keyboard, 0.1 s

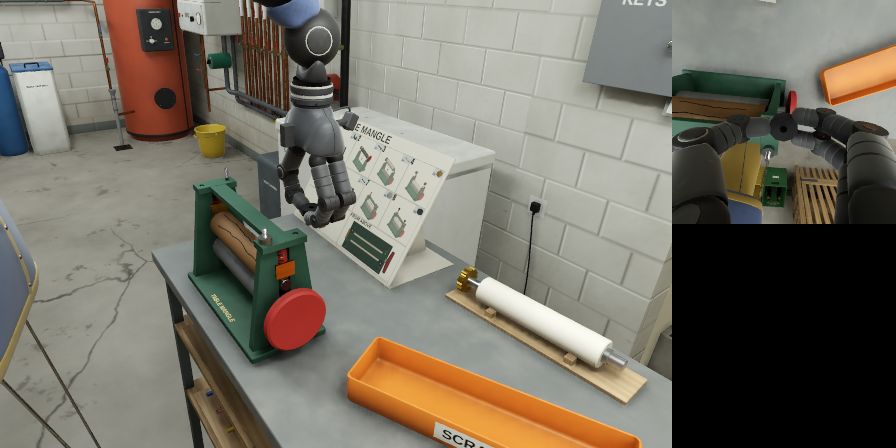R -33 331 680, -1 100 0, 60 1 -80, 22, tips 0 -26 158, 15 18 160, -15 19 160. Camera 581, 1 45 89, 100 -2 0

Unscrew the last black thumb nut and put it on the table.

> d18 f23 w5 q3 x15 middle 0 -2 0
